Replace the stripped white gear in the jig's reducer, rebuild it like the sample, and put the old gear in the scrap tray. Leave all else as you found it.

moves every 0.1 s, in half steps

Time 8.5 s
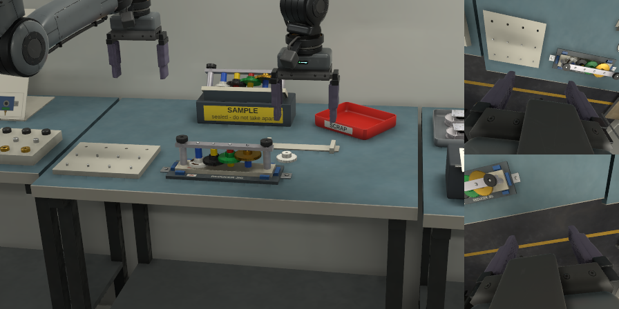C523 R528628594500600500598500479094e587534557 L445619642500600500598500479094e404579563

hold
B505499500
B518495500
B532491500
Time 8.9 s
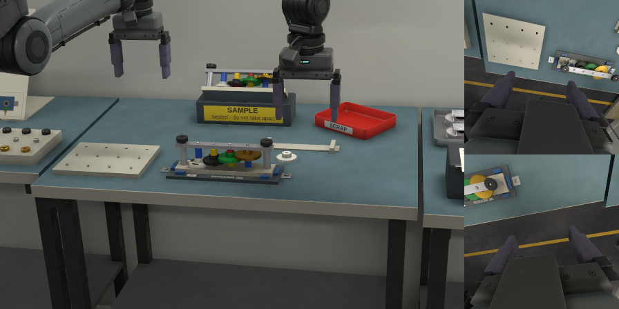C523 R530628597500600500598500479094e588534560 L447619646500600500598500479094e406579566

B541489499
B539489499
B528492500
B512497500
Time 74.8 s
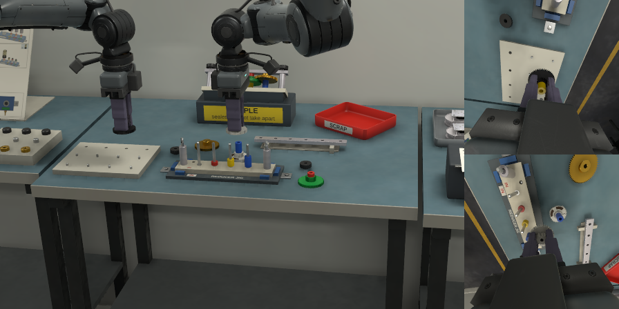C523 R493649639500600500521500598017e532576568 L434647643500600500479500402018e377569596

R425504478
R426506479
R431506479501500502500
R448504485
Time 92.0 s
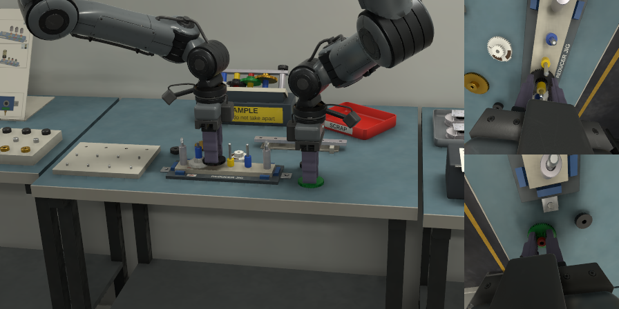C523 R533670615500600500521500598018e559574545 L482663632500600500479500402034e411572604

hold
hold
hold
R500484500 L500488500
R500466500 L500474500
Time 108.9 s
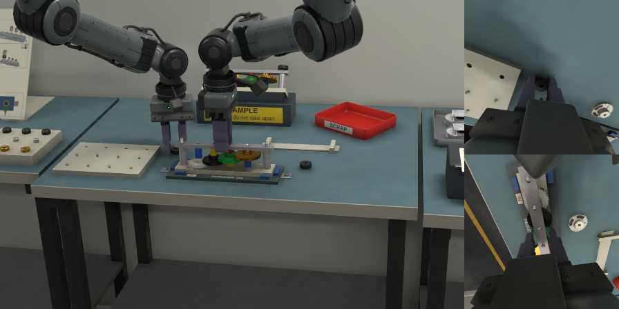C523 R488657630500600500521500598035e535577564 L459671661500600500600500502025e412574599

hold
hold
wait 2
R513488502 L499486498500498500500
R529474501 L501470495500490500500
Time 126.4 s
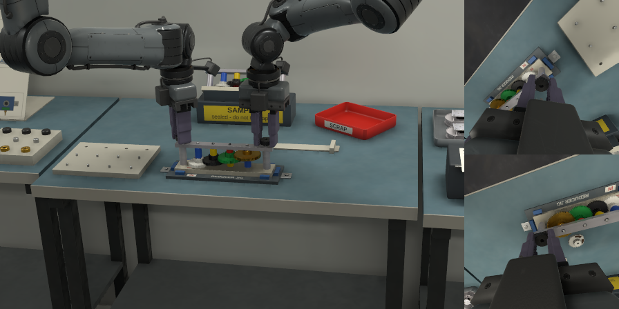C523 R510653625500600500409500541023e561567572 L465653635500600500468500595025e413580566

R497500499501618502500 L500500500500612500500
R497500499501616502500 L500500500500612500500
R497500499498616501500 L500500500500612500500
R497500499498618501500 L500500500498614501500
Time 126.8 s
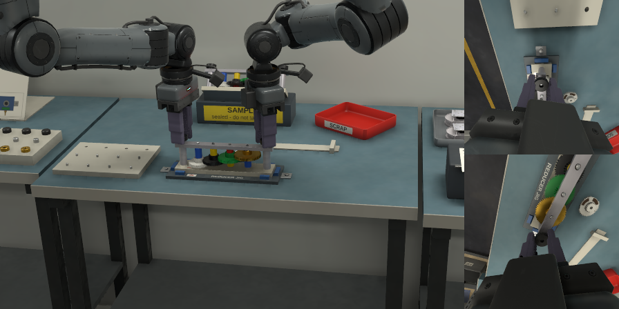C523 R510653625500600500463500593023e553573562 L465653635500600501542499591025e408580567

R497500499500618500500e447526448 L500500500498614501500
R499500498500616500500 L500500500500612500500
R499500498500616500500 L499500498500612500500
R499500498500616500500 L500500500498614501500e492500529
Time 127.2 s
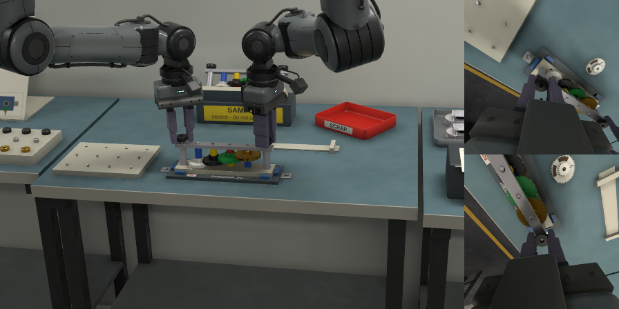C523 R510653626500600500556499583023e542578552 L465653635500600501599500516025e405580570

R498500497498618501500 L500500500498614501500
R498500497498618501500 L500500500498612501500
R498500497500616500500 L500500500498612501500
R498500497500616500500 L500500500500614500500
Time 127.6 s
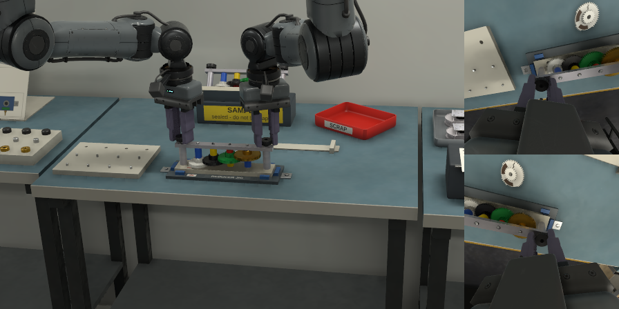C523 R510653626500600500599500510023e535580544 L465653635500600500576500434025e404579577

R498500497498616501500 L500500500500614500500e488490554
R498500497498616501500 L500500500500612500500
R497500495498618501500 L500500500500612500500
R495500496500618500500 L500500500500612500500
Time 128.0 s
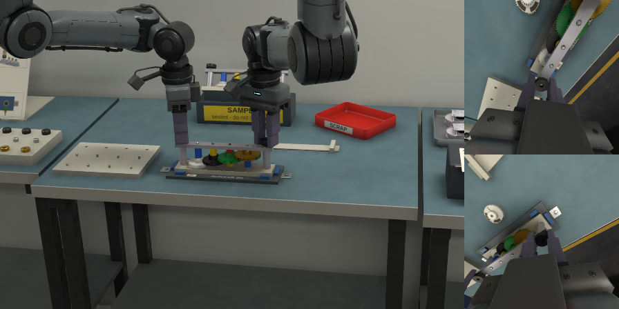C523 R511653626500600500572500430023e530580539 L465653635500600500499500400025e400577590

R495500496500616500500 L500500500500614500500
R495500496499616503500 L500500500500614500500
R495500496499616503500 L500500500500614500500
R495500499498616501500 L500500500500612500500
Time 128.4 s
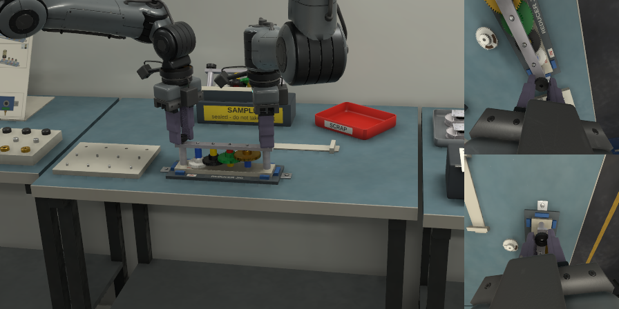C523 R511653626501600500493500400023e526580539 L465653635500600500423500437025e397571604

R495500499498616501500 L500500500500612500500
R495500499501616502500 L500500500500614500500
R495500499501616502500e472498508 L500500500500614500500
R495500499501618502500 L500500500500612500500
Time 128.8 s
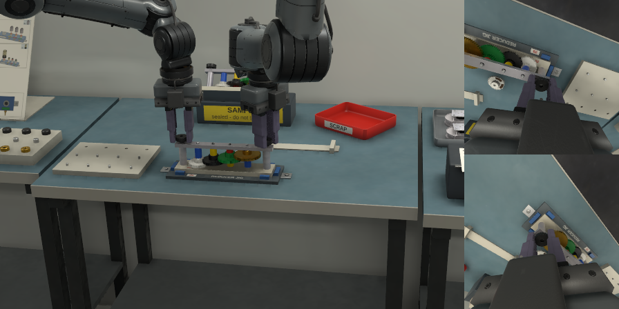C523 R511653625500600500420500441023e521580541 L465653635500600500402500518025e395564615

R496500500500618500500 L500500500500612500500e499476533
R496500500500616500500 L500500500500614500500
R497500499500598500500 L500500500500596500500
R496500498500554500500 L500500500500552500500
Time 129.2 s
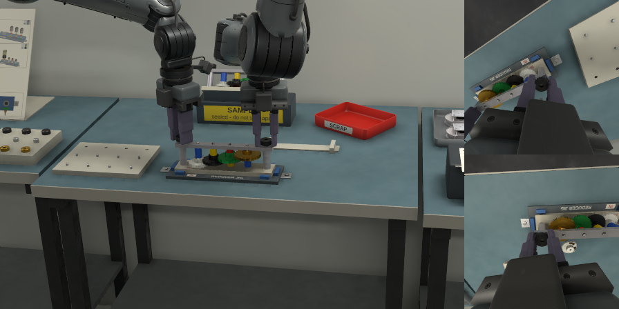C523 R510653625501600500401501512023e512578545 L465653635500600500440500580025e396559623

R496500498501518502500
hold
R497500499
R497500499500502500510 L500500500500500500510
R497500499500502500509 L500500500500500500507
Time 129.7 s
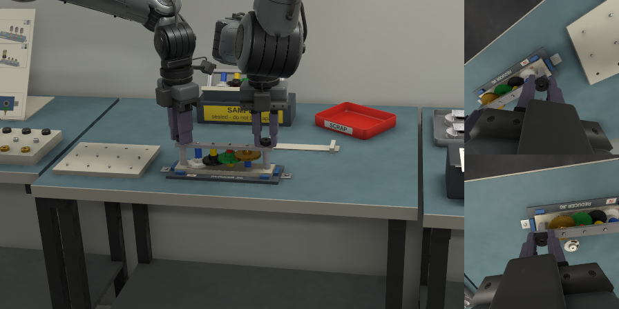C523 R510653625501600500401501515023e510578545 L465653635500600500442500582025e396558623

hold
hold
hold
hold
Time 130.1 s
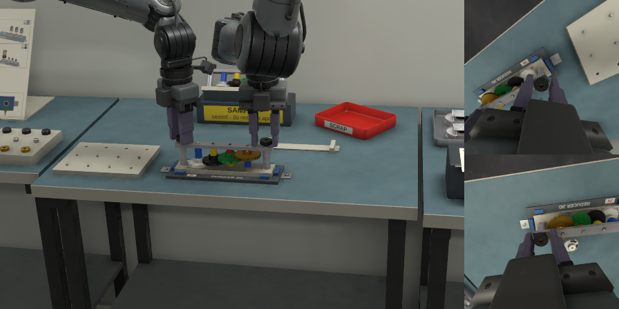C523 R510653625500600500401500515032e510578545 L465653635500600500442500582032e396558623

R502500499500482500500 L500500500500482500500
R500500500500438500500 L500500500500438500500
R502500499500402500500 L499500498500400500500
R501500497498388501500 L501500497500388500500
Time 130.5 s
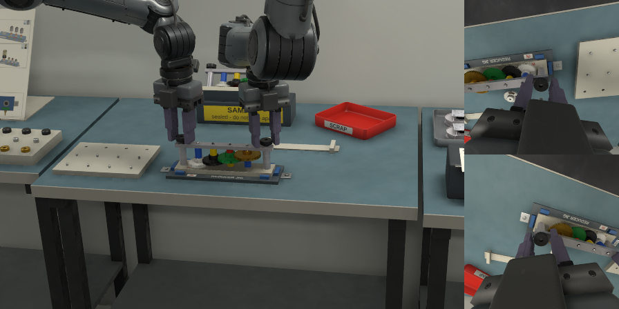C523 R510653625501600500407501463032e515579543 L465653635500600500409500541032e395561620

R499500498498386501500e543504478 L500500500500386500500
R501500502501388502500 L501500502500386500500
R500500500501388502500 L500502500500386500500e505532450
R498500501501386502500 L499502498500386500500
